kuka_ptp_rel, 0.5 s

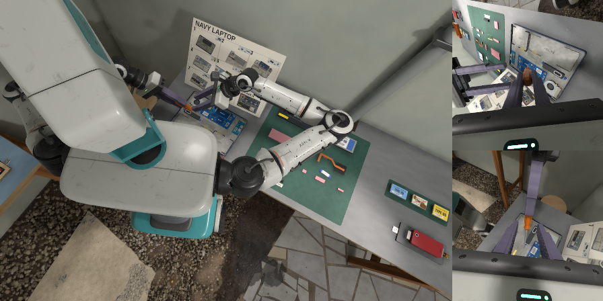R joints 83 56 -89 122 -73 48 -33, 377 -39 174, 0 71 -70, 100 0 0, 44. L joints 70 53 -77 121 99 -53 -120, 378 26 152, -1 -71 -71, 0 71 -71, 20. Torso joints 386. Base. Camera -73 -191 940, 33 1 -95, 12 -99 3

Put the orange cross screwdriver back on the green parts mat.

R: PTP_REL {A1 -2.17, A2 -6.27, A3 -2.92, A4 -1.93, A5 -7.28, A6 -3.87, A7 5.03}
L: PTP_REL {A1 -0.48, A2 0.25, A3 0.06, A4 0.08, A5 0.00, A6 0.54, A7 -0.48}
L: GRIP(9.6)
